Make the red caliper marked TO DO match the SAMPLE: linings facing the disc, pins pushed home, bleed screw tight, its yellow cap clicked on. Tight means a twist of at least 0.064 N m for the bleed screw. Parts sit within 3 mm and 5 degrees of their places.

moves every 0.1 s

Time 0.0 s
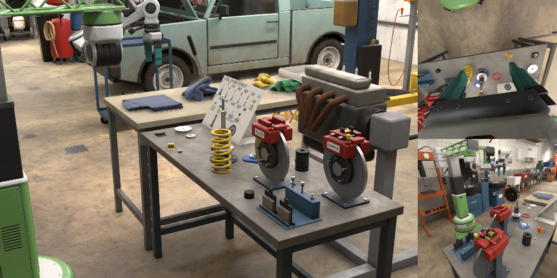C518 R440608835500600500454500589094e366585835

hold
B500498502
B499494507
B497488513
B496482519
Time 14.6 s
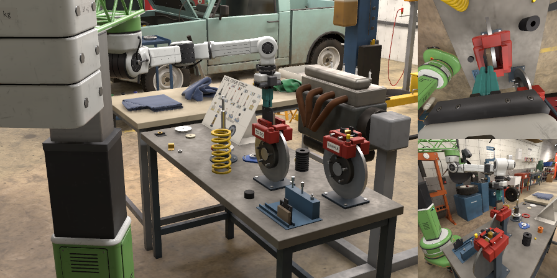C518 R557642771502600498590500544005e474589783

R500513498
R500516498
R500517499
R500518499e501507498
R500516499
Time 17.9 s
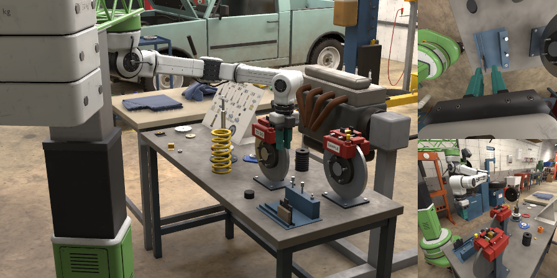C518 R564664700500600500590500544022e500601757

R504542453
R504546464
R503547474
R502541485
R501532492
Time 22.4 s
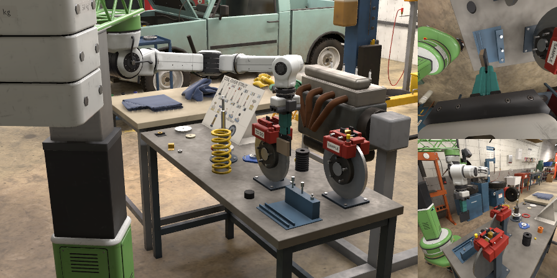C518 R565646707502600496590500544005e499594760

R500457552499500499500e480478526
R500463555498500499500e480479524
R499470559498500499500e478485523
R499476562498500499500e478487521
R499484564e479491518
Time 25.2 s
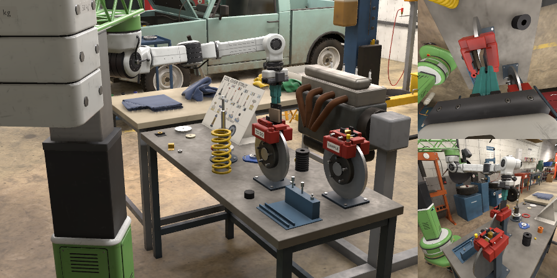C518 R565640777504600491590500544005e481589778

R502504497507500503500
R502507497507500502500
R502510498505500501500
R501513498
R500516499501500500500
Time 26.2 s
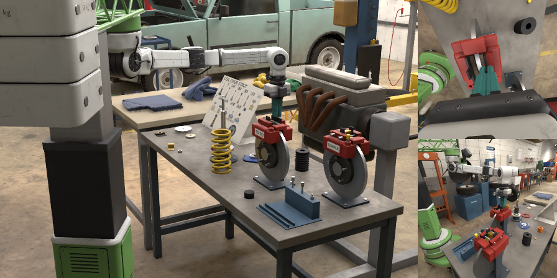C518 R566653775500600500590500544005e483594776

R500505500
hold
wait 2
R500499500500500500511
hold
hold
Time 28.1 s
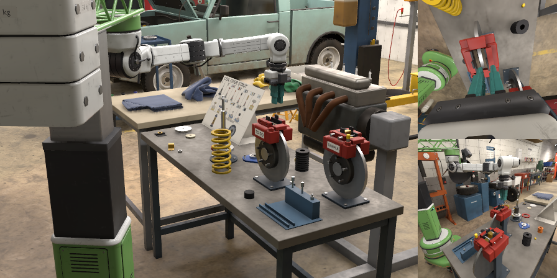C518 R566638775500600500590500544016e484586776

R500493500
hold
hold
hold
B501499500
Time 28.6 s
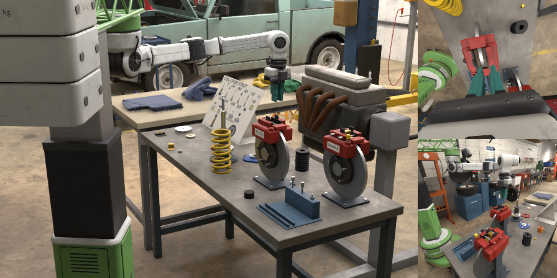C518 R566637775500600500590500544016e484585776

B505498500
B510497500
B515496500
B520495501
B524494500
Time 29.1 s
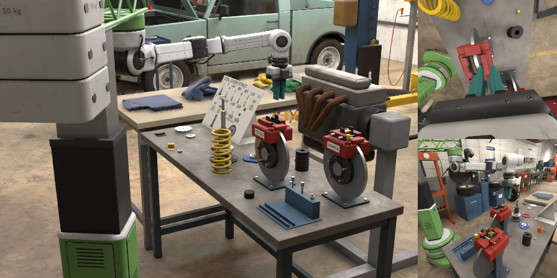C518 R569637783500600500590500544016e486585783

B528493500
B531492500
B533491500
B535491500
B537490500
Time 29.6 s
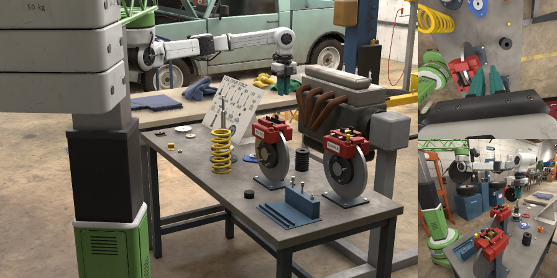C518 R576637800500600500590500544016e493585800

B537490500
B536491500
B534491501
B532492501
B529493500
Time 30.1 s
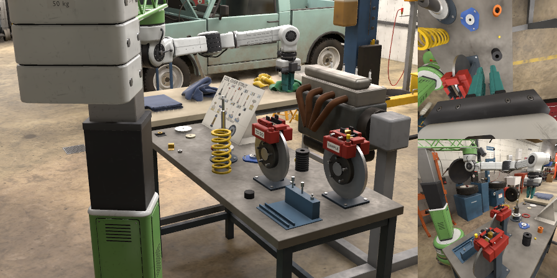C518 R583637819500600500590500544016e500585819

B525493500
B521494500
B516496500
B511497500
B506498500
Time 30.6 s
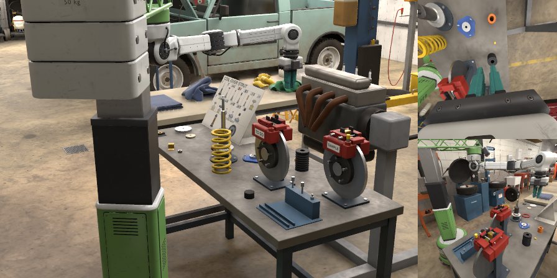C518 R587637828500600500590500544016e504585829

hold
R499499499
hold
hold
R491504504500500500519
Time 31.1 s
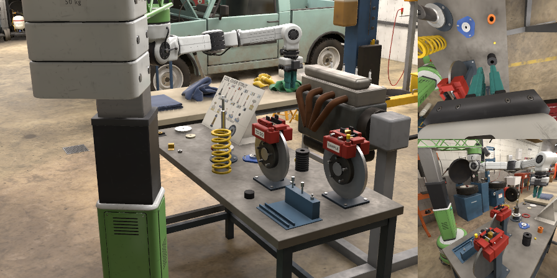C518 R586637828500600500590500544016e504585829

R480510511
R469518521500498500500
R461523528500495500500
R455526534500492500500e455515522
R453527536500490500500
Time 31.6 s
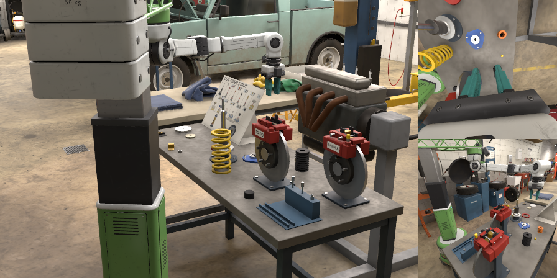C518 R570647840501600500586499550035e487593839

R453527536500487500500
R452527535499485500500
R451527535499484501500
R451528534500484501500e457515505
R450528532500484500500e456514503
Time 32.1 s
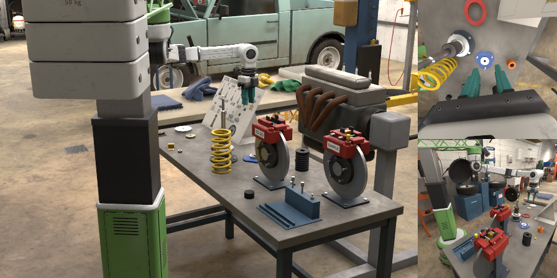C518 R541663861500600500567500574035e463602845

R449528531500484500500e456515500
R448528529500484500500e458515498
R447528527500484501500
R446528525500483501500
R445528523500484500500
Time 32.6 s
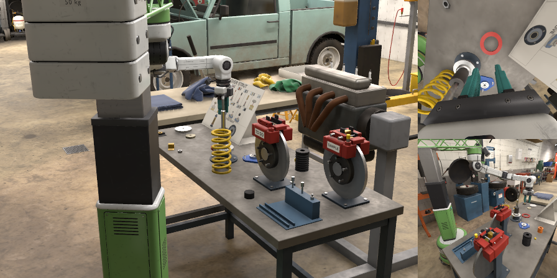C518 R516677875500600499545500589035e440611843

R444528521501484500500e461514489
R443529518501484500500e463512488
R443528515500484500500
R443528513500484500500
R442528511500485501500
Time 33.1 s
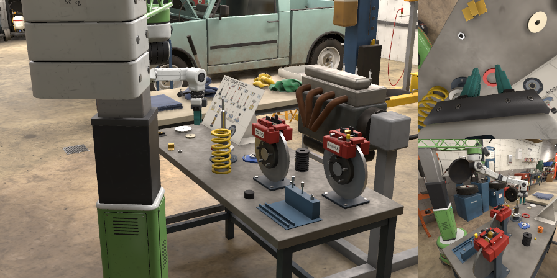C518 R482694885500600500513500599035e420619836

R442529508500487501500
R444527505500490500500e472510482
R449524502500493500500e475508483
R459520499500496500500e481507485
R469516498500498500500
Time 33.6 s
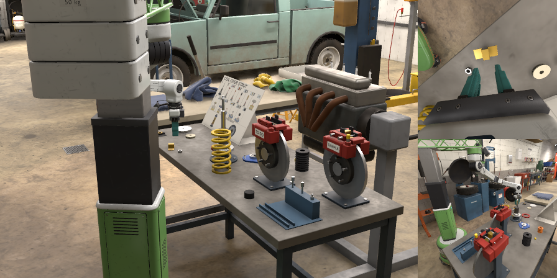C518 R456708887500600500499500600035e406625827

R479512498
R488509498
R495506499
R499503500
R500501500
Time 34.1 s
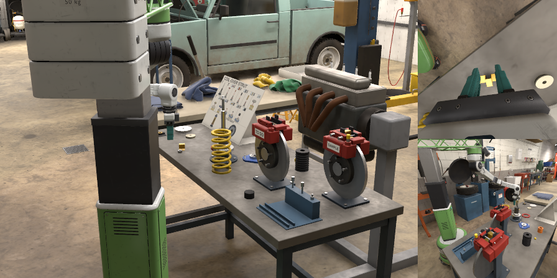C518 R451711887500600500499500600035e404627824

hold
hold
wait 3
R504495499
R509490499
R520490498
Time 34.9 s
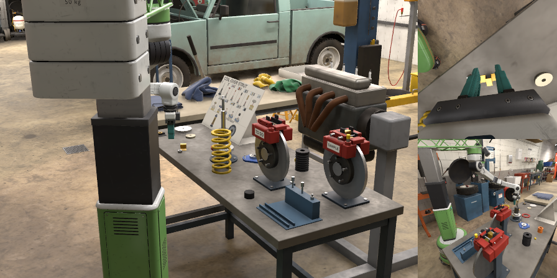C518 R453709886500600500499500600035e404626824

R530494497500499500500
R531500497
R524504498
R515507499
R507507499
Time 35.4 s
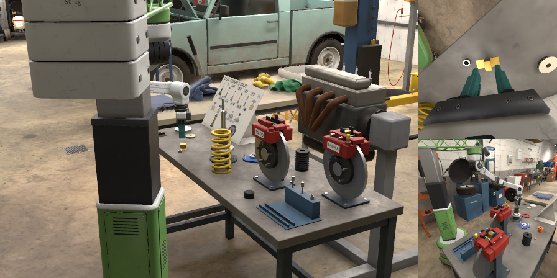C518 R466710885500600500498500600035e412627828

R503506499
hold
R500501500
hold
hold
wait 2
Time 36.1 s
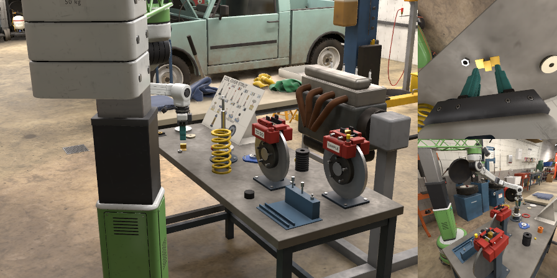C518 R467711885500600500498500600035e412628827

R500507500e502500501
R500515500
R500519500
R500518500
R500514501
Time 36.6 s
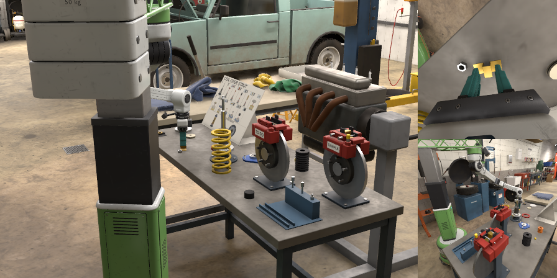C518 R466719885500600500498500600035e415631827

R500510501
R500506500
hold
R500500500
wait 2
R501500500501500500465
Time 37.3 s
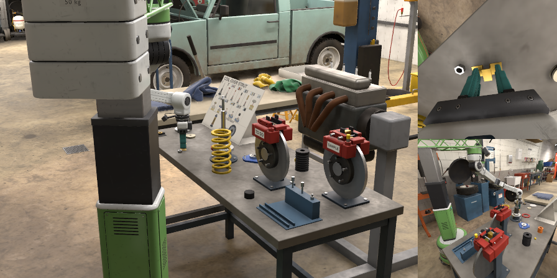C518 R466722885500600500498500600035e417632827

hold
hold
hold
hold
hold
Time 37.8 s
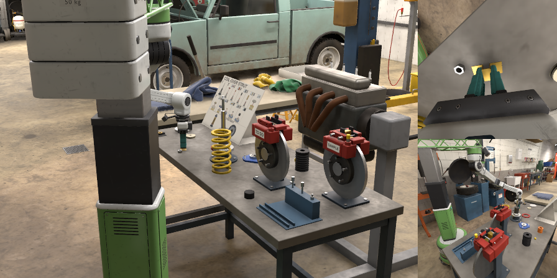C518 R467722885500600501498499600018e417632827

hold
hold
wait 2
R500490500
R500479500
R499468500
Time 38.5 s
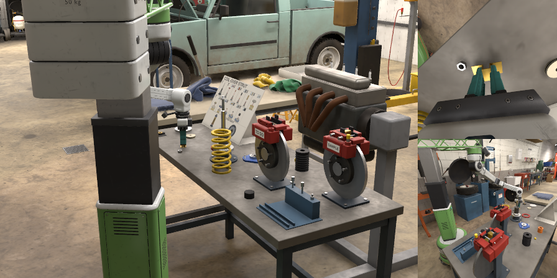C518 R467716886500600501498499600017e415630827

R500462499e486482505
R500463499
R500470499
R501478500499500500500
R500484500
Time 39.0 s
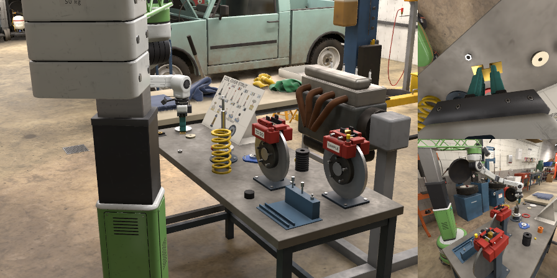C518 R467700885500600500498500600017e409623829

R500491500
R500495500
R500497500
hold
hold
hold
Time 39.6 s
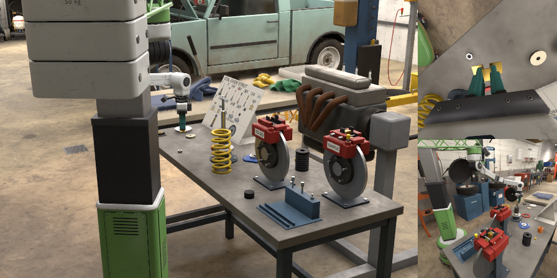C518 R467698885500600500498500600017e408622829

B498499500
B491498500
B481496500
B472494500
B463492501
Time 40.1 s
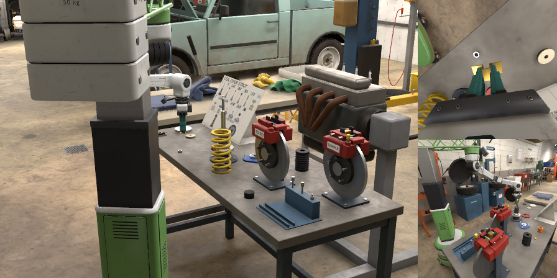C518 R467698877500600500498500600017e409622821

B455490501
B448488500
B442487500
B439487501
B436486501
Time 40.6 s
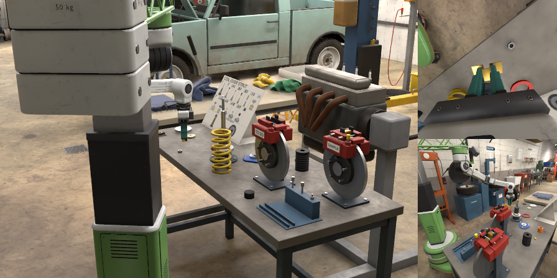C518 R470698847500600500497500600017e412622791

B435485500
B436486500
B439487501
B443487501
B448488501
